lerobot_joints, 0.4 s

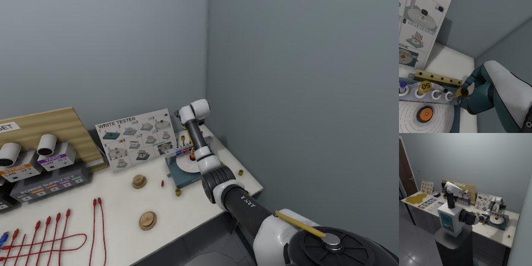R joints 49 6 68 -6 -81 15, 659 -316 238, 0 -1 -100, 94 -34 0, 8, tips 15 30 124, 16 62 125, 6 45 63, -10 43 56, -22 41 51. Torso joints 421. Base. Camera 73 -42 736, 70 -36 -62, -45 -89 0
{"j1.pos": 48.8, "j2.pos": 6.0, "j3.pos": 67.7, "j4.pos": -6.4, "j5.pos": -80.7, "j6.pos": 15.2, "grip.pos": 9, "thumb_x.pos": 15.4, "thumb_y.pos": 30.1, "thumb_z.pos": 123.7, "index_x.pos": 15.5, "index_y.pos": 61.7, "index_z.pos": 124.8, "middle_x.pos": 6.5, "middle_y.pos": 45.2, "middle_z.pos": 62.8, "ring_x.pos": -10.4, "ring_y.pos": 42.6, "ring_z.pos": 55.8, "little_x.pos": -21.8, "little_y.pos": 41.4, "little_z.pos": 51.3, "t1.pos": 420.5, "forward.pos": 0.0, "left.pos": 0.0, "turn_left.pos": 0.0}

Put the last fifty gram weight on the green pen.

{"j1.pos": 48.2, "j2.pos": 5.6, "j3.pos": 65.8, "j4.pos": -7.2, "j5.pos": -78.0, "j6.pos": 15.5, "grip.pos": 0, "thumb_x.pos": 15.9, "thumb_y.pos": 35.6, "thumb_z.pos": 122.2, "index_x.pos": 16.0, "index_y.pos": 57.2, "index_z.pos": 123.3, "middle_x.pos": 6.4, "middle_y.pos": 44.7, "middle_z.pos": 63.1, "ring_x.pos": -10.6, "ring_y.pos": 42.8, "ring_z.pos": 55.4, "little_x.pos": -21.1, "little_y.pos": 40.7, "little_z.pos": 51.8, "t1.pos": 420.5, "forward.pos": 0.0, "left.pos": -0.1, "turn_left.pos": 0.0}
